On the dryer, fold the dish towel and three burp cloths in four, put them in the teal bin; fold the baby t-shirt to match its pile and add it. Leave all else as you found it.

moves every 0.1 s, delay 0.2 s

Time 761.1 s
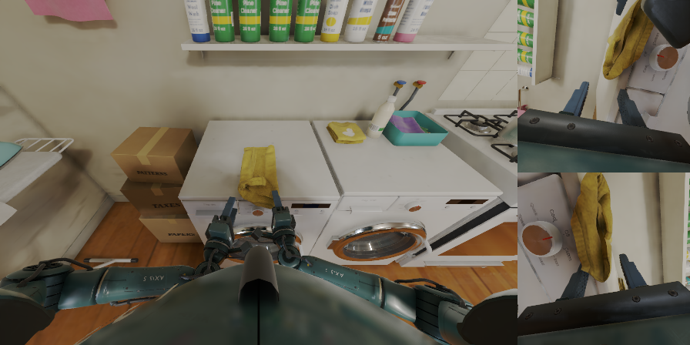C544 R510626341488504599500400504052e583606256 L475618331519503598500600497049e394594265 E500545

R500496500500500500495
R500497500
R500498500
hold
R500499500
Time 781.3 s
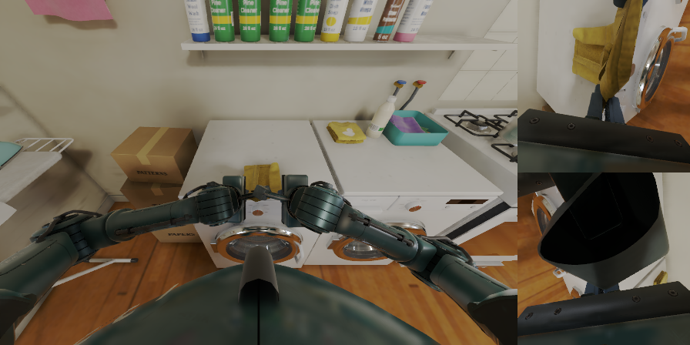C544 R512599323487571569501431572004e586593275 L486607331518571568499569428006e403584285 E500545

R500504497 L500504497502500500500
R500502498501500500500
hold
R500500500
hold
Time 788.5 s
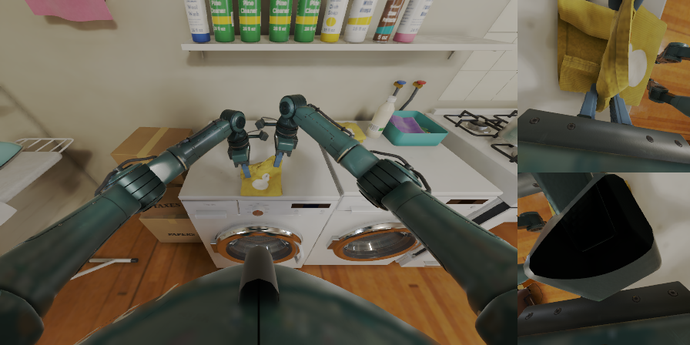C544 R513609364486599495501505600004e561565304 L486617364518598495498495400020e434567305 E500545

L499492502500500500503
L499491503
L499491503500500500503
R500501500 L498490503501500500500
R500501501 L497489504502500500500
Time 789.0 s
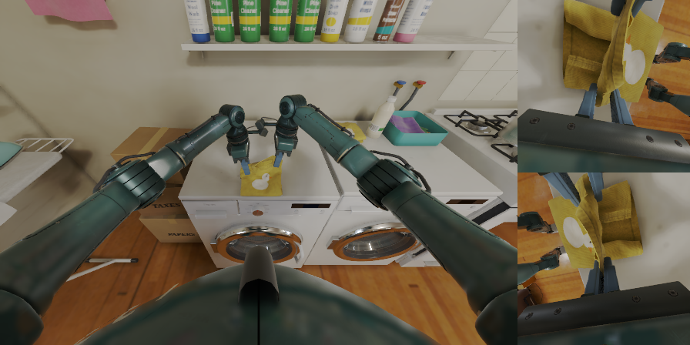C544 R513609364486599495501505600004e561565304 L486613365518598495498495400023e434566305 E500545

R500501503 L496489505503499500500
R500501504 L496488504505499500500
R500501504 L495488504506500501500
R500501504 L494488504506500501500
R500504505 L492489503506500500500
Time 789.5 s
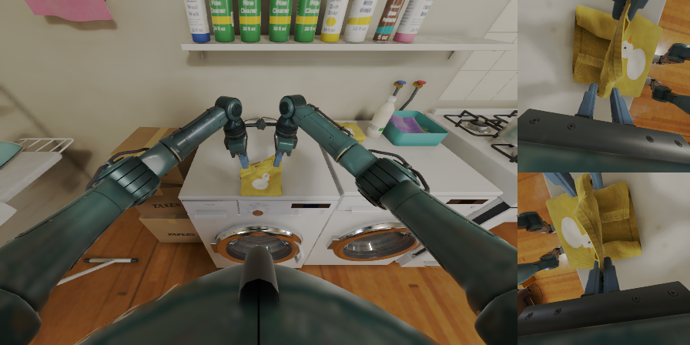C544 R513609365486599495501505600004e560565304 L484607367518598501499501400023e432564306 E500545

R499507505501500500500 L490490501506500500500
R499508506 L488491500506500500500e480500496
R500508506501501500500 L488491499507500500500e479499496
R500507506501501501500 L488491499507500500500
R500507505501500501500 L488491499506500500500
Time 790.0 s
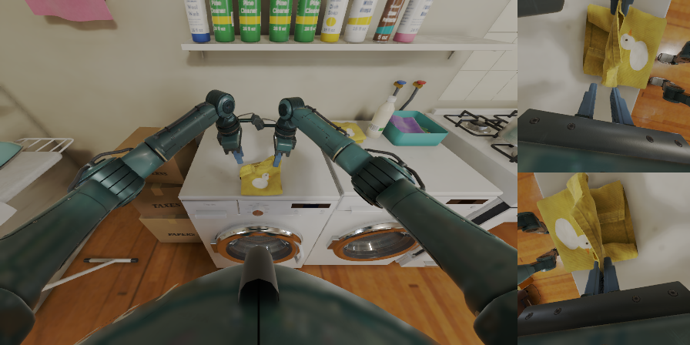C544 R513612368487599496501504600004e557564305 L479602368517598512499513401023e424564305 E500545

R499507504502500500500 L489493499506500500500
R499507503 L490494497505500500500
R500506502501500500500 L490496496505500500500
R501505503501500500500 L491496496504500500500
R501505502502500500500 L492497497504500500500
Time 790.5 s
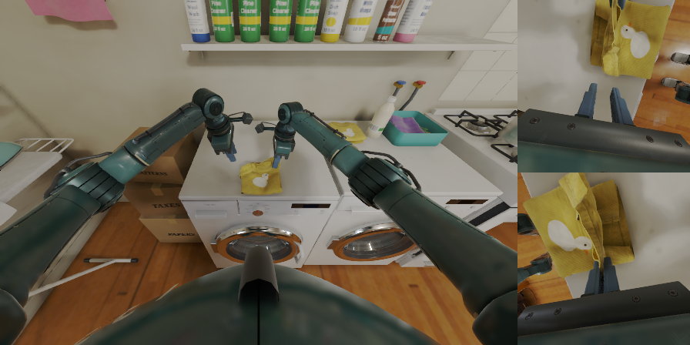C544 R512616370486599499502501600004e556565304 L473598367517596523499524403023e415564302 E500545

R500505502 L493497498503500499500
R500504501501500500500 L494498498503500500500
R499503501 L496499498
L498499498501500500500
hold
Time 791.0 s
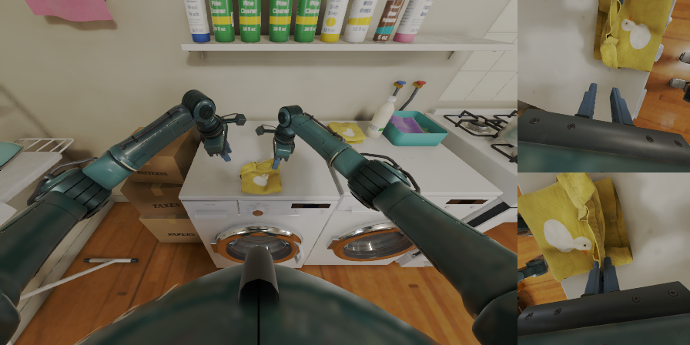C544 R513618371486599501502499600004e556566304 L469596366517594529499530405023e409566299 E500545

R500500500 L499500500
hold
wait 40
R500500500501500500510
R500501501
hold
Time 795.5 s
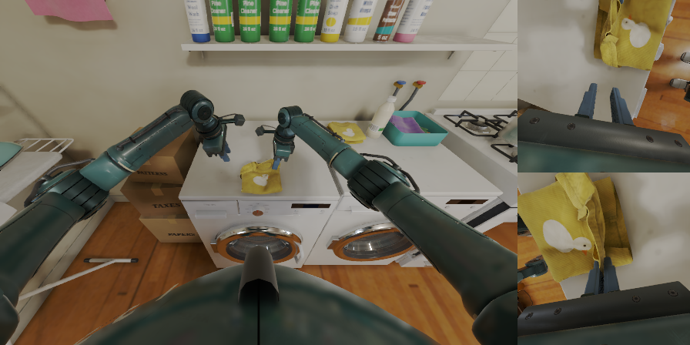C544 R513619371486599501502499600004e556566304 L469596365517594530499531405023e408566299 E500545

R500501501501500500507
hold
R501501501501500500500
hold
hold
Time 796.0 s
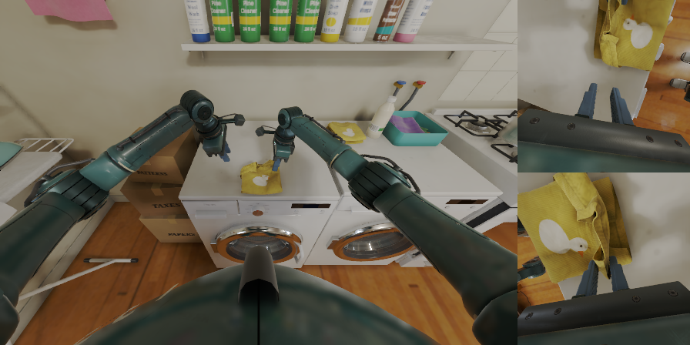C544 R513619371486599503502497600020e556567304 L469596365517594530499531405023e408566299 E500545

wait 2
R499497502502500500500
R499494504503500500500
R499491507504499500500
R499488508505499500503
R499486508506500500500
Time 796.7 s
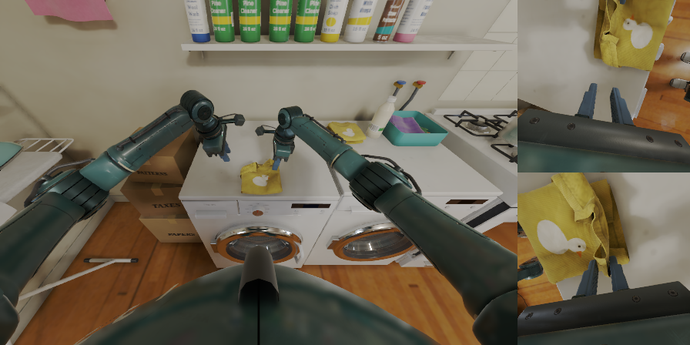C544 R513618372486599506502495600020e557567304 L469596365517594530499531405023e408566299 E500545

R499486508507501500500
R498485506506500500500
R496484501504500499506
R494485494501500499500
R492487488498500499503
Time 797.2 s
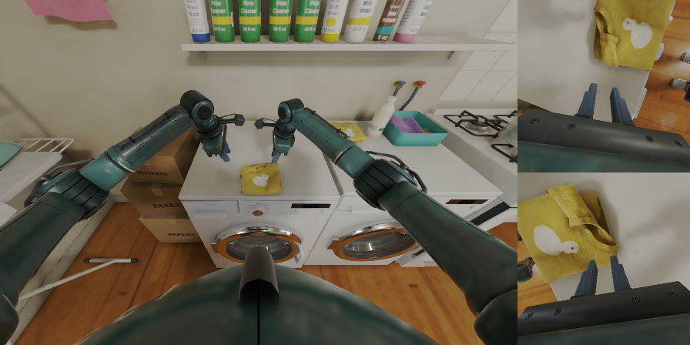C544 R512611377486598516501484599023e559565304 L469596365517594530499531405023e408566299 E500545

R491490485496500499500
R490492484496500499503
R490499482496500499500
R490505482496500499500
R491507483496500498500
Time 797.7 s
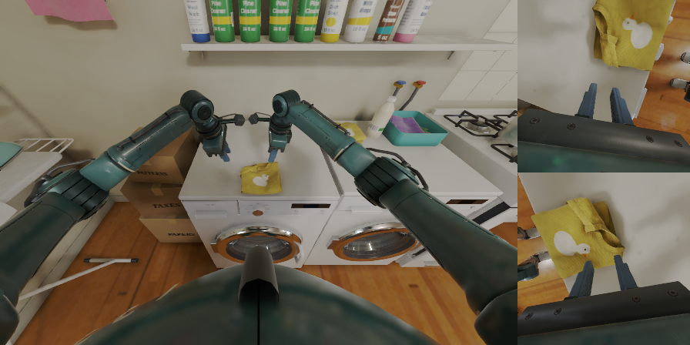C544 R508605371488598514501486599035e559564304 L469596365517594530499531405023e408566299 E500545

R491507484496500498504
R492506485497500499500
R494506487497500499500
R495504490
R495503492498500500500
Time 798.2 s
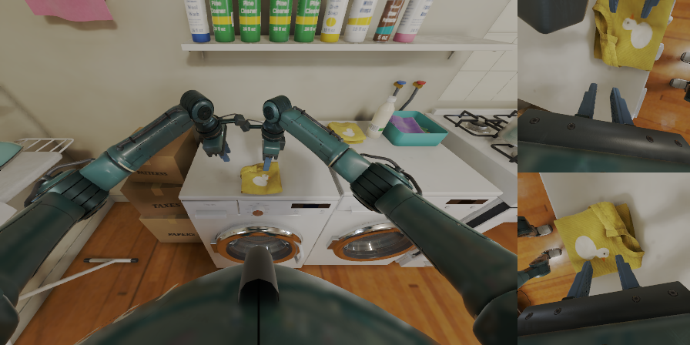C544 R503607362490599508501492600039e558568303 L469596365517594530499531405023e408566299 E500545

R497502495499500500500
hold
hold
hold
R500502500500500502500
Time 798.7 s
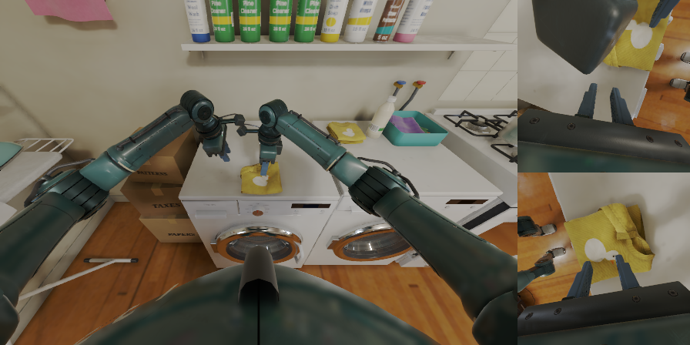C544 R501609359491599505501495600039e557569303 L469596365517594530499531405023e408566299 E500545

R498504500500500506500
R497507500500500509500
R496508499500500511500
R495509498500499512500e513512493
R496509499500499513500
R496510499500499514500
